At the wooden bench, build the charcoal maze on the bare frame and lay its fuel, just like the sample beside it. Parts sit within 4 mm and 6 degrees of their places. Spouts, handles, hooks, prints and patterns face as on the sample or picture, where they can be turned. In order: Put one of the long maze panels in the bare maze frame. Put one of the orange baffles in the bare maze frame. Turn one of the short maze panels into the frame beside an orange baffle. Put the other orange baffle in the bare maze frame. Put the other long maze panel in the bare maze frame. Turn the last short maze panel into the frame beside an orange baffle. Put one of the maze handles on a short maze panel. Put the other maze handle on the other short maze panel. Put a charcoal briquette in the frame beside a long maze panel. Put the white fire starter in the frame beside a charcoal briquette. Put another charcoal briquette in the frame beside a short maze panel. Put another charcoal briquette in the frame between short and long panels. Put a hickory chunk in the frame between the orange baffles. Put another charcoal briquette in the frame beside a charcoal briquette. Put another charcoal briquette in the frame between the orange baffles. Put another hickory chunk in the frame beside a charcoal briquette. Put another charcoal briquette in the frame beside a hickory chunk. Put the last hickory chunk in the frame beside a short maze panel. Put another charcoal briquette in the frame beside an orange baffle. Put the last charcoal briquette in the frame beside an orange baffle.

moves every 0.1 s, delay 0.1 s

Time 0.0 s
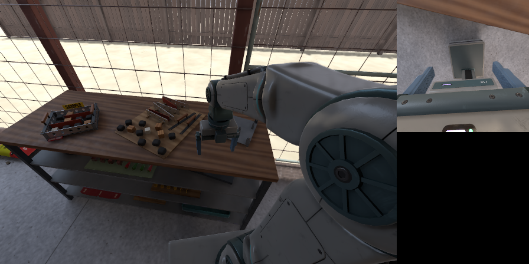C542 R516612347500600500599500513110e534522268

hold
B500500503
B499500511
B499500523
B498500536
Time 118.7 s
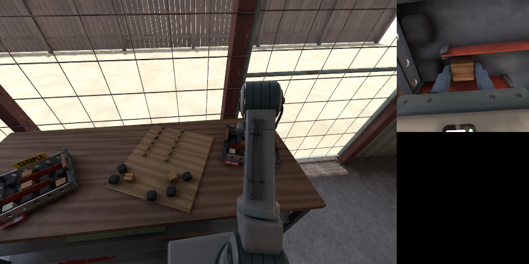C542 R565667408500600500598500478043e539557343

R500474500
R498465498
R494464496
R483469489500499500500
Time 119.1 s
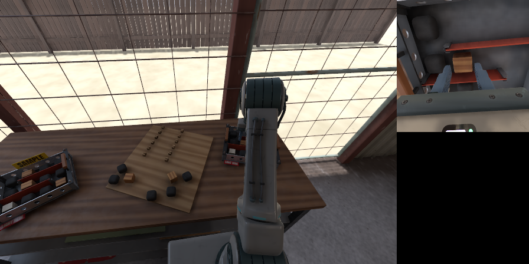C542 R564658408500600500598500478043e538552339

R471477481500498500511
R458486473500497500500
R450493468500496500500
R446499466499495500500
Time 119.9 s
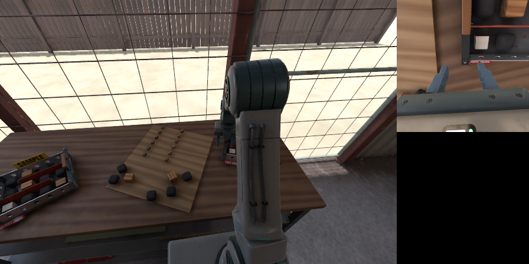C542 R530648386500600500599500488054e524535317

R445504465500494500500
R446504465499495500500
R446505465499495500500
R446505465500495501500
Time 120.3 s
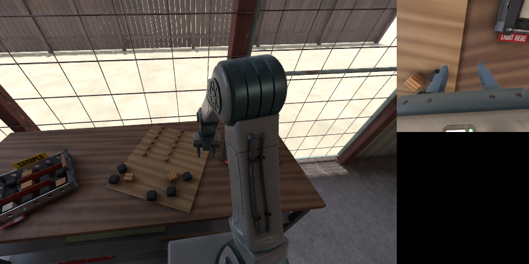C542 R506650371501600500600499496054e517531308

R446505464500495501500
R446504465500495500500
R446505465500494500500
R445505465500494500500
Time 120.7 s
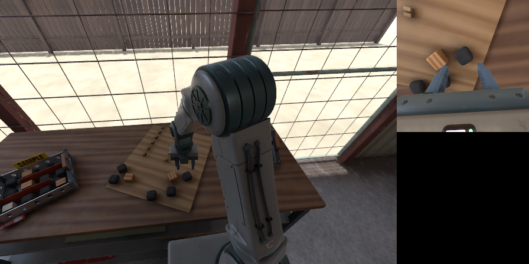C542 R483653356501600501600499504054e510530302

R447506465500495501500
R450506467500496501500
R455507471500497500500
R465509478499498500500e477507495
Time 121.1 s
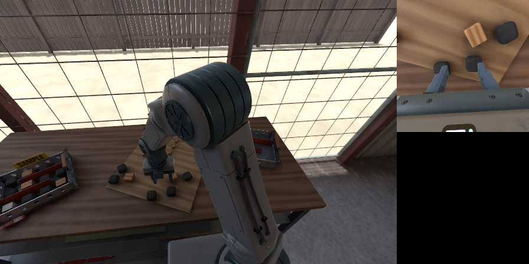C542 R461655342500600501599500511054e501532298

R476510485e482506498
R489507492
hold
R500500500
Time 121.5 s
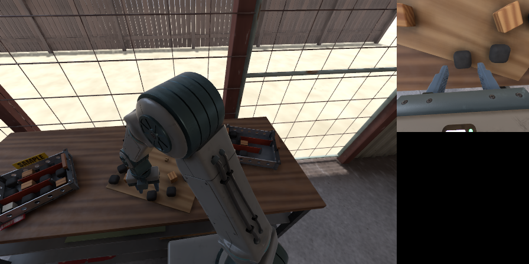C542 R450659334500600500599499513054e494534297

hold
R500501500
R501509501
R501516501
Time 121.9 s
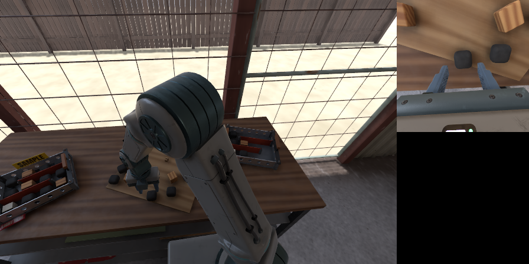C542 R449659334500600500599500513054e493535297

R500519500
R500517499
R500513500
R500510500
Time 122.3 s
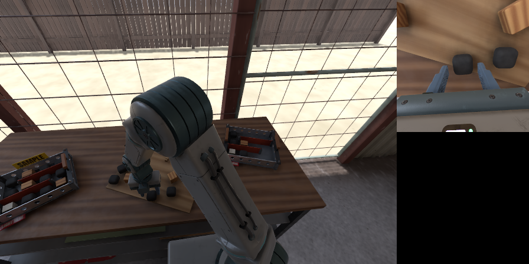C542 R449666334500600500599500513054e489538300

R500506500
hold
hold
R501500500500500500482
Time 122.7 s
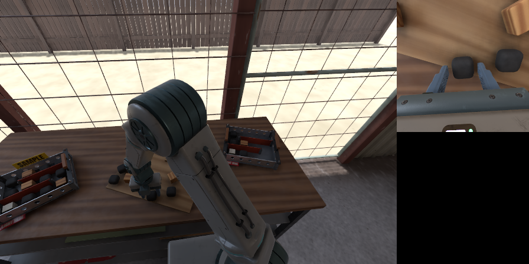C542 R449669335500600500599500513054e488539301

hold
hold
hold
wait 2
R500486501
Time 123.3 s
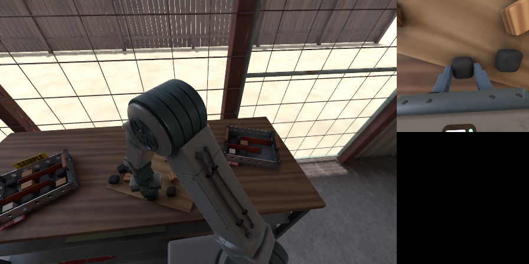C542 R450669334500600500599500513040e488539301

R502473502
R512468505
R524471509
R539477516500502500500
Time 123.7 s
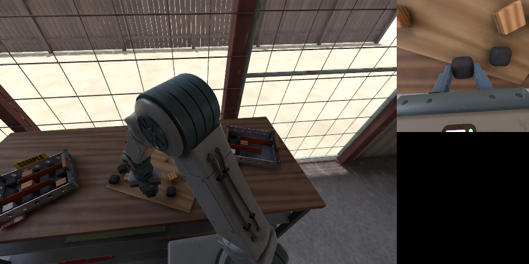C542 R451660336500600500599500513040e494535298

R552484522500504500500
R559491525500505500500
R561496526500505500500
R561498526500506499500
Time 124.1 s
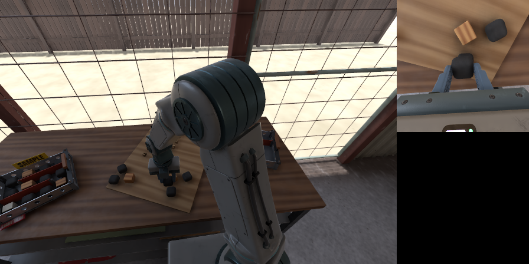C542 R471653344500600500600500508040e507529297

R562499526500506499500
R562499526500505499500
R562499526500505500500
R561499526500506500500
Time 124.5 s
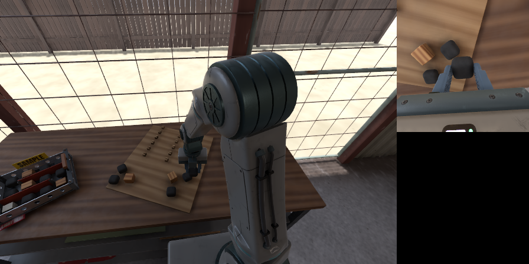C542 R498652355500600500600500500040e516528300

R561500526500506499500
R562500526500505499500
R562499526500505500500
R562499526501506500500
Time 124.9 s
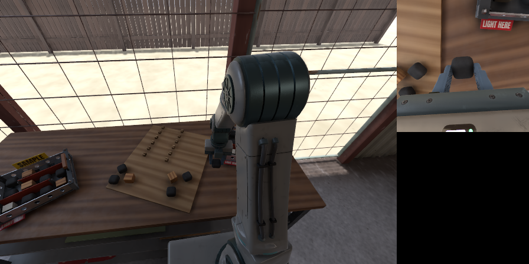C542 R524652366500600500600500492040e523530306

R561500526501506499500
R561500526500505499500
R561500525500505500500e518514525
R558501524500505500500
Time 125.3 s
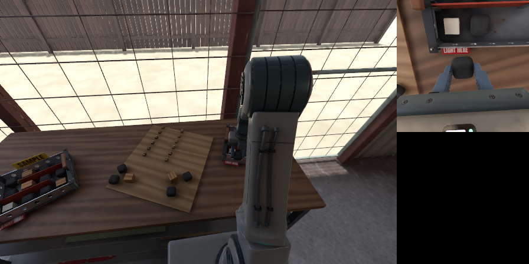C542 R551652376500600500599500484040e532534315

R551503522
R540506517500502499500
R528508511
R513505506
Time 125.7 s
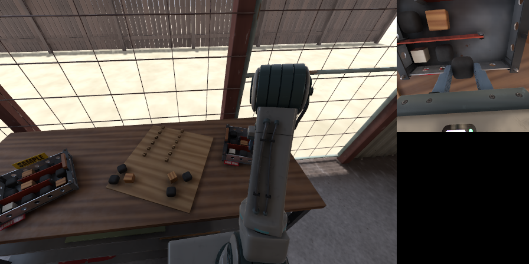C542 R572653385500600499598500479040e539540325

R503502502501500500500
hold
hold
R500511500
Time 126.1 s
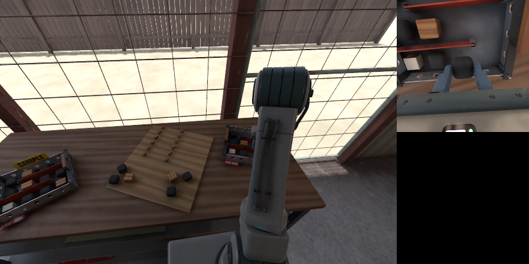C542 R576655387500600500598500479040e542542327

R500522500
R500527500
R499524500
R499518499
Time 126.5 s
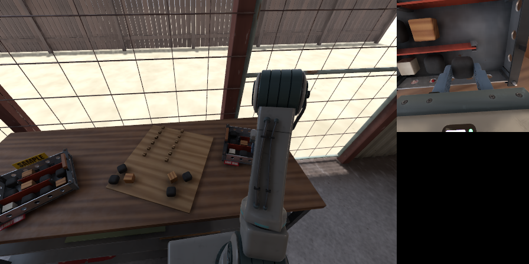C542 R576662387500600500598500479040e543545331

R500512499
R500506500
R500502500
hold
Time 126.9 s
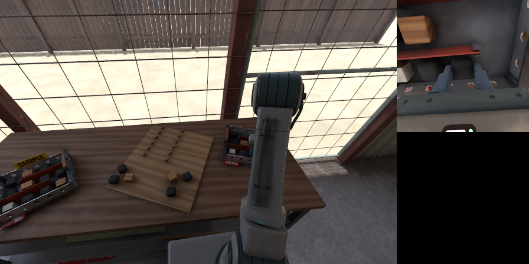C542 R576668387500600500598500479040e544548333

hold
R500501500500500500510
R500501500500500500505
hold
hold
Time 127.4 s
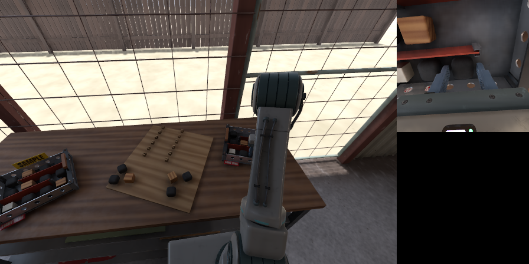C542 R576668387500600500598500479045e544548334

R500492500
R500481500
R495472498
R486471493
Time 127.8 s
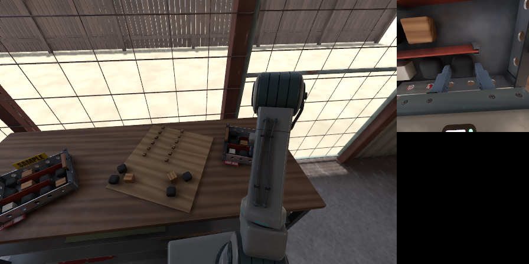C542 R576664387500600500598500479045e543546332

R472475487500499500500
R458482481500498500500
R448489477500496500509
R444495474499496500500
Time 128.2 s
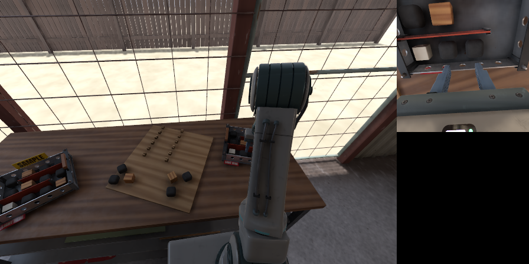C542 R565654382500600500598500480045e536538322

R442499473499496500500
R442502474500495500500
R442502473500495500500
R442502473500495501500
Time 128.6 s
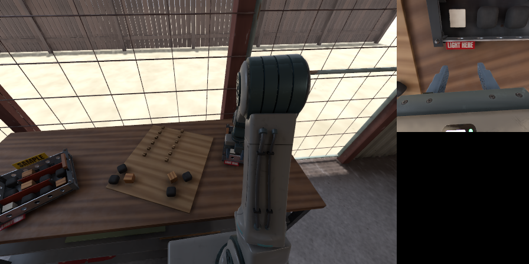C542 R540653371501600500599499487054e527532311

R442502474500496501500
R442502474499496500500
R442502473499495500500
R442502473500495500500
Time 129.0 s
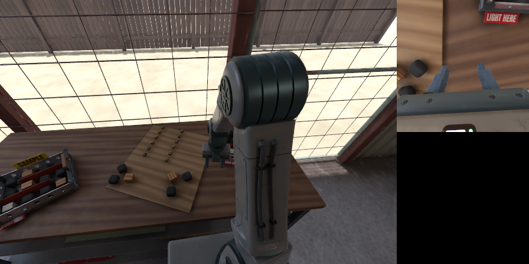C542 R515654360501600500600499493054e520529303

R442502473500496501500
R442503473500496501500
R445504474500496500500
R449505476500496500500
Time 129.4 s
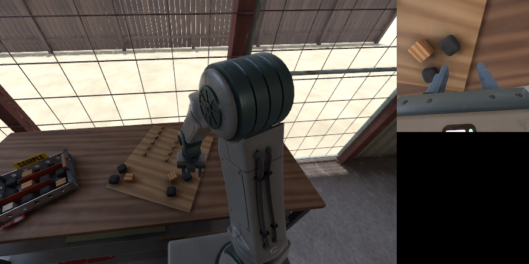C542 R490655348500600501600500500054e513528298

R457506480500497501500
R469508486
R482507492
R492504497
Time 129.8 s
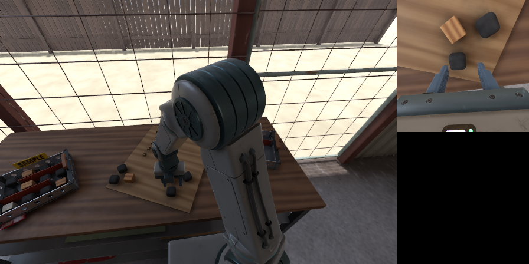C542 R472658340500600501600500504054e505530297

hold
hold
R501500500
hold
R500501500
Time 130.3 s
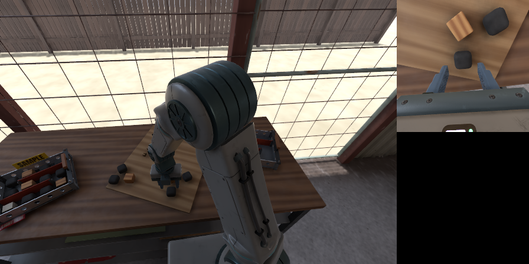C542 R470659339500600501600500504054e503531297

R500509500
R501517500
R501519500
R500516500
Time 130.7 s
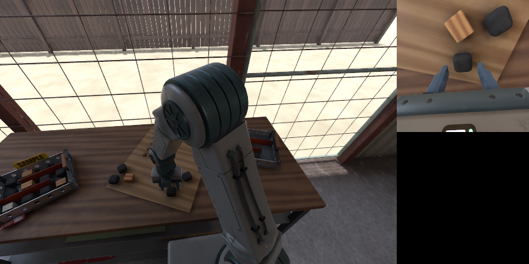C542 R470664339500600501600500504054e501532299

R500513500
R500511500
R500506500
hold
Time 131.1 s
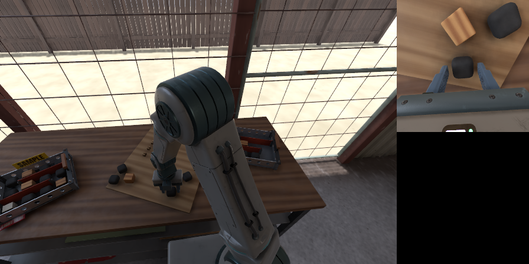C542 R470669339500600501600500504054e498535303

hold
R501500500500500500482
hold
R500500500
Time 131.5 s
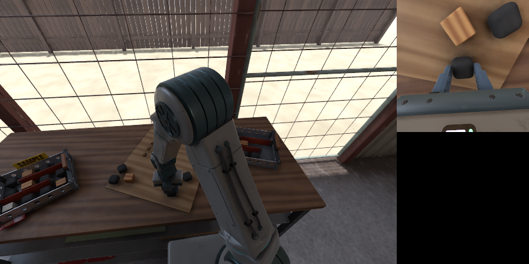C542 R470669339500600501600500504040e498535303

hold
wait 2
R501486501
R503473502
R513467507
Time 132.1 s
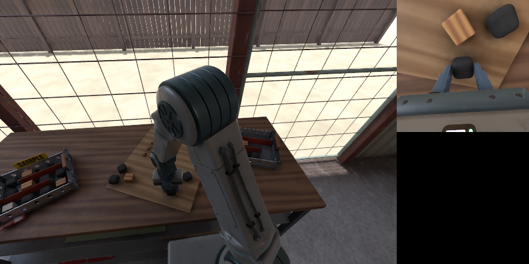C542 R471665339500600501600500504040e499534302

R524470515
R539477525499502500500
R551484531499504500500
R558491535500504500500
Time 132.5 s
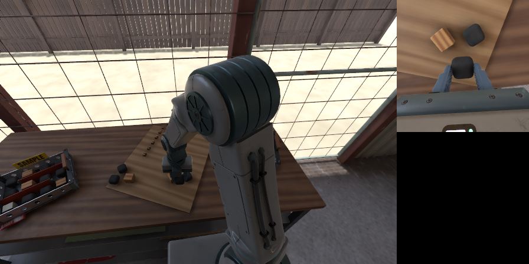C542 R483654347500600500600500502040e510529297

R559496536501504499500
R559498536500505499500
R559499536500505499500e511506519
R560499536500504500500e511507521
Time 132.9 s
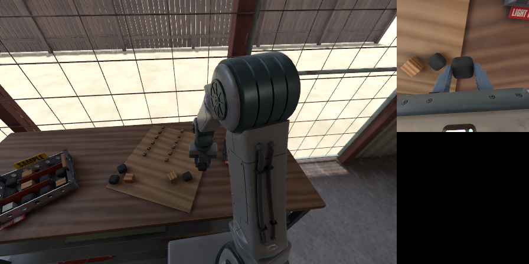C542 R508652362500600500600500495040e518529302

R559499536500504500500e514509523
R559499536501504499500e516510525
R559499536501505499500
R559498536501505500500
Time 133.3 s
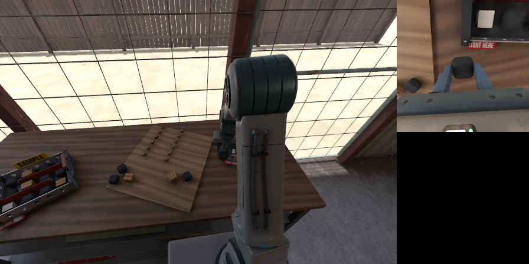C542 R533651377500600500599500489040e524533312

R559499536500504500500
R559499536500504500500
R558500535500504499500
R556501533501504499500
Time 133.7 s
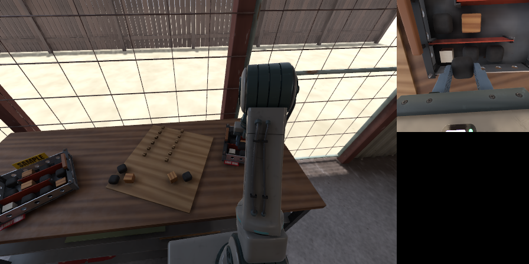C542 R559651392500600500598500483040e533539324

R551504530501503500500
R538508523
R525510515500501500500
R512506507
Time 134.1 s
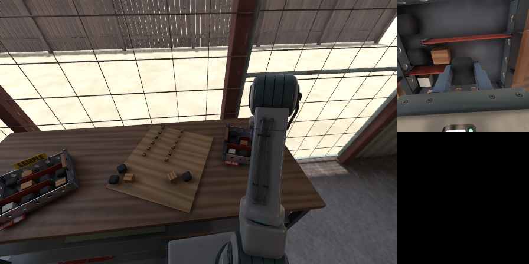C542 R578653403500600500598500479040e543549335

R503502502
R500500500
hold
R500502500
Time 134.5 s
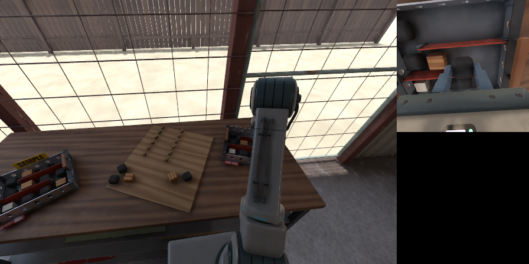C542 R580654405500600500598500479040e545552338

R499511500
R499522500
R499526500
R499524500
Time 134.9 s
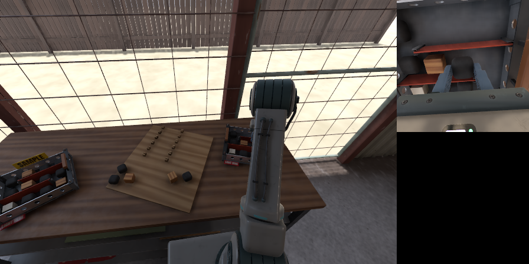C542 R580660405500600500598500479040e545554339

R499518500
R500513500
R500506500
R500502499
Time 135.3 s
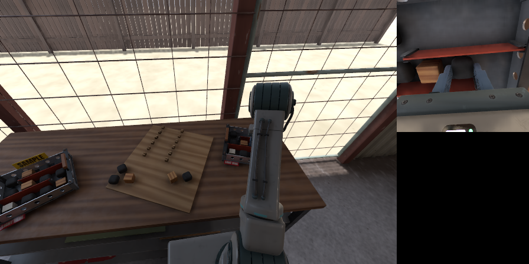C542 R580667405500600500598500479040e546557342

hold
hold
R500501500500500500510
R500501500500500500505
hold
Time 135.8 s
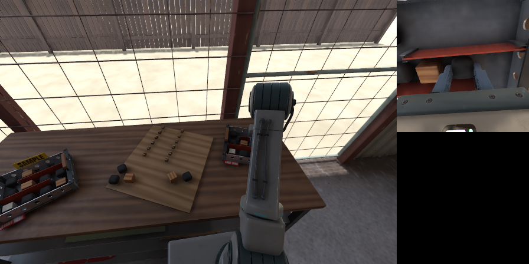C542 R580667405500600500598500479046e546557342

hold
hold
hold
R500497500
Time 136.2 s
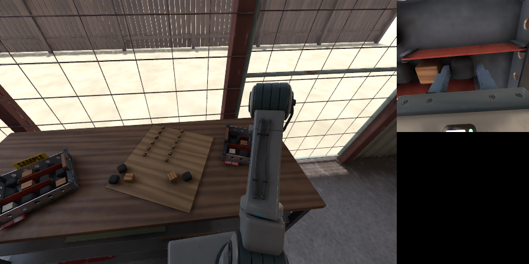C542 R580668405500600500598500479049e546558342

R500485500
R499472500
R494465498
R485465495
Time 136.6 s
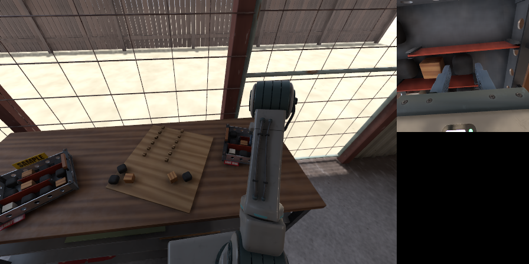C542 R579662405501600500598500479045e545555340

R469472491
R453480486500499500507
R441489482500498500500
R435496480500497500500
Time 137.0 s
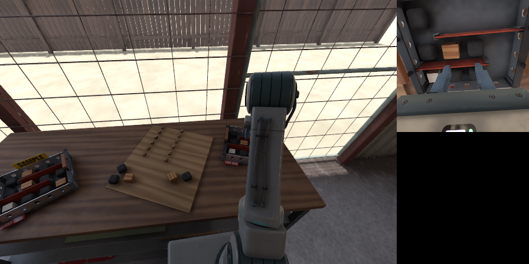C542 R567650401500600501598500479047e538546332

R434501479
R433502479500498500500
R433503479499497500500e470491483
R434503479499497500500
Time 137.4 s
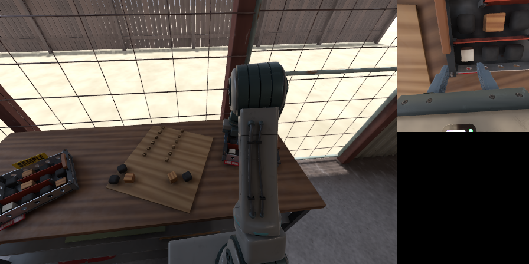C542 R539649393501600501598500482052e526539323

R434503480500497500500
R434502480500497500500
R434502479
R434503479500498501500
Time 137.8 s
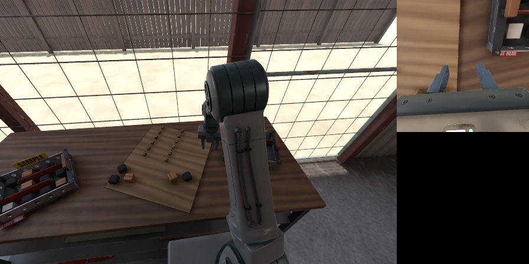C542 R511650384501600501599499487052e514536316

R434503479500497501500
R434503479500497500500
R433503480500497500500
R433503480500497501500
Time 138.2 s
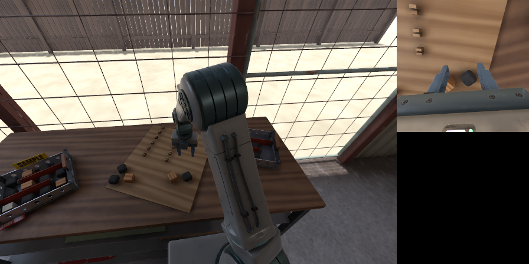C542 R486652376501600501600500490052e504537312

R434503479499497501500
R435503479
R434503479500498500500
R434504480500497500500
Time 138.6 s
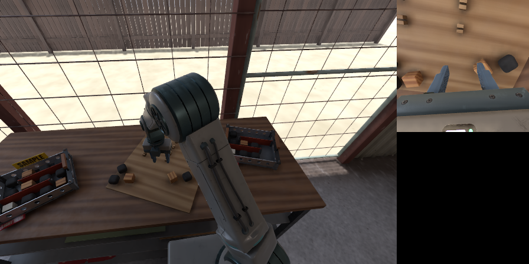C542 R454653367500600500600500494052e492540309

R437505481500497500500
R443506483
R456508486500499501500
R471509490
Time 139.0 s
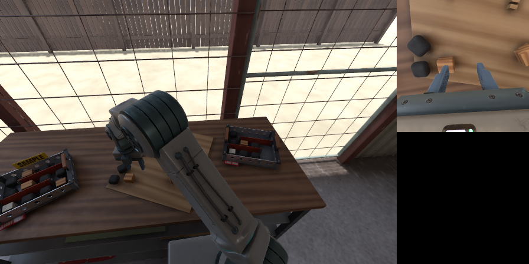C542 R427655359501600501600499498052e479548307

R486507495
hold
R500500500
hold
